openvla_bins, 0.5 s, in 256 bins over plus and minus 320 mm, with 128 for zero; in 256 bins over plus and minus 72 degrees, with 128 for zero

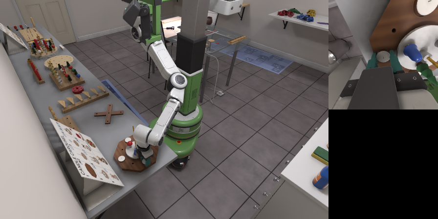R -104 283 1080, -1 75 66, -61 -53 59, 37. Base. Camera 1718, 1 -75 -66

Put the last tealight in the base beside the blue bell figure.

128 126 127 128 128 128 126 128 128 128
